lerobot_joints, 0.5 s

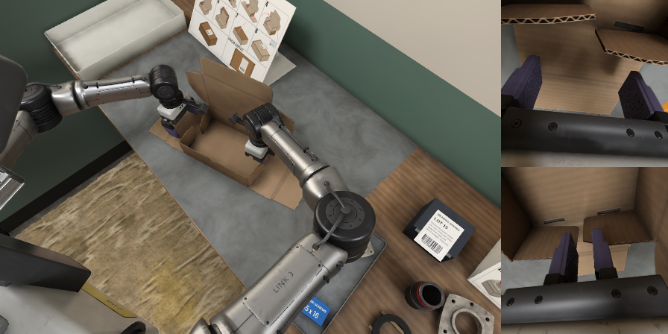R joints 85 24 -102 83 86 -75 -28, 581 -106 76, 1 0 -100, 100 -3 1, 21. L joints 68 34 -80 83 77 -81 -45, 586 184 44, -1 -11 -99, -100 3 0, 94. Torso joints 364. Base. Camera 193 -299 878, 38 23 -90, 48 -88 -2
{"right_j1.pos": 85.0, "right_j2.pos": 24.3, "right_j3.pos": -102.5, "right_j4.pos": 83.1, "right_j5.pos": 86.4, "right_j6.pos": -74.7, "right_j7.pos": -28.3, "right_grip.pos": 22, "left_j1.pos": 67.6, "left_j2.pos": 34.3, "left_j3.pos": -79.6, "left_j4.pos": 82.6, "left_j5.pos": 76.6, "left_j6.pos": -81.1, "left_j7.pos": -45.2, "left_grip.pos": 100, "t1.pos": 363.5, "forward.pos": 0.0, "left.pos": 0.0, "turn_left.pos": 0.0}

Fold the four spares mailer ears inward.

{"right_j1.pos": 85.4, "right_j2.pos": 25.0, "right_j3.pos": -103.7, "right_j4.pos": 84.5, "right_j5.pos": 87.1, "right_j6.pos": -74.0, "right_j7.pos": -27.3, "right_grip.pos": 23, "left_j1.pos": 66.7, "left_j2.pos": 36.9, "left_j3.pos": -78.4, "left_j4.pos": 83.3, "left_j5.pos": 75.5, "left_j6.pos": -81.1, "left_j7.pos": -33.4, "left_grip.pos": 69, "t1.pos": 362.9, "forward.pos": 0.0, "left.pos": -0.1, "turn_left.pos": 0.0}
